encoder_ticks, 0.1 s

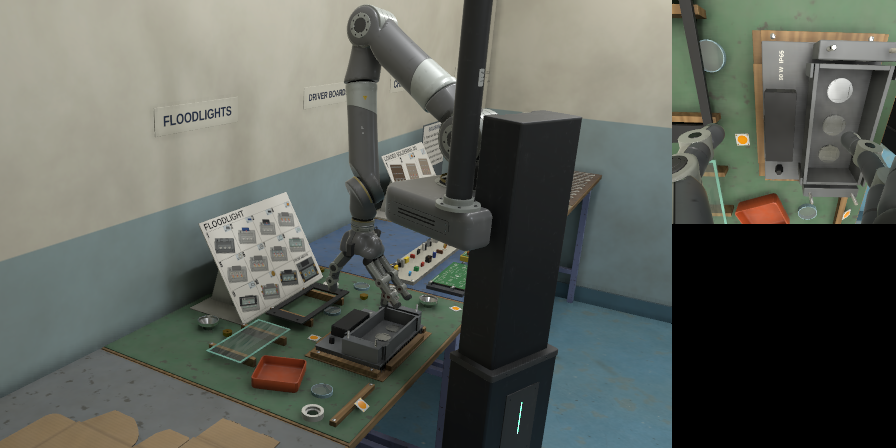R joints -5 51 13 144 41 -19 142, 314 92 128, 0 0 -100, -93 -38 0, 133, tips 0 -80 177, 30 125 157, 0 76 178, -30 125 157. Torso joints 989. Base. Camera -931 1114 830, 76 -57 -31, -59 -81 4
1987,2624,2193,3682,2513,1829,3658,133,0,-80,177,30,125,157,0,76,178,-30,125,157,989,0,0,2048

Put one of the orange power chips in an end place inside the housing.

2045,2608,2174,3687,2474,1848,3642,117,0,-73,176,30,125,157,0,65,178,-30,125,157,989,0,0,2048
